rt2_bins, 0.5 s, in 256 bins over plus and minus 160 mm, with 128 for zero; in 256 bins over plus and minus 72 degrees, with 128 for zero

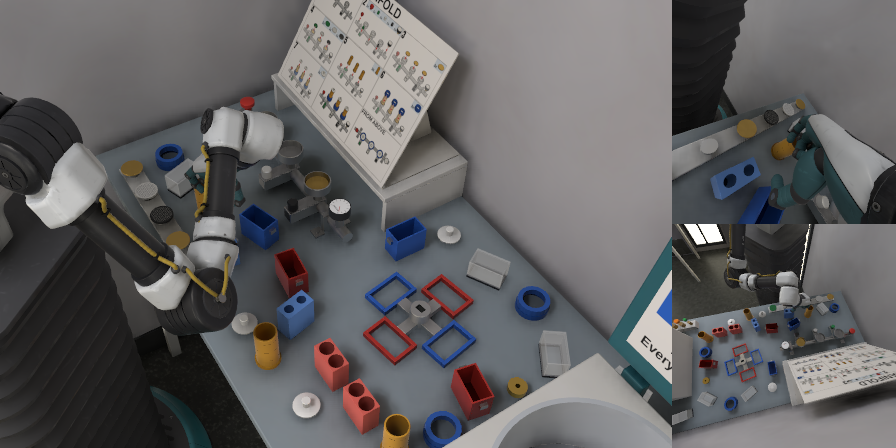R 346 -238 111, 0 0 -100, 19 98 0, 35, tips 15 13 111, 15 81 112, 6 44 75, -10 40 66, -21 39 60. Base. Camera -556 -792 1186, 63 22 -74, 33 -94 0

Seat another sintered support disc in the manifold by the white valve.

0 87 178 92 128 128 128 163 128 128 128 128 128 128 128 128 128 128 128 128 128 128 128 128 128 128
